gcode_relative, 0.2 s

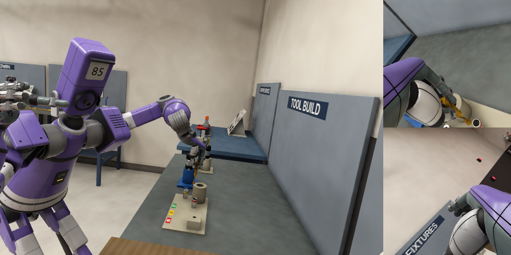R 458 -336 495, 92 39 10, 35 -89 28, 96, tips 15 -12 123, 21 106 124, 4 106 125, -13 107 122. L 510 282 207, 0 0 -100, -33 -94 0, 1, tips 15 -39 124, 24 -58 126, 6 -51 125, -10 -42 56. Base. Camera 915 -634 550, -43 89 -18, 89 45 10

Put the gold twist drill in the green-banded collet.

T2 G91 G1 X-21.0 Y34.4 Z15.1 A0.1 B0.0 C6.5 S0.0
T2 M100 (index) -1.0 1.5 -0.7
T2 M100 (ring) 0.0 -1.0 -0.9
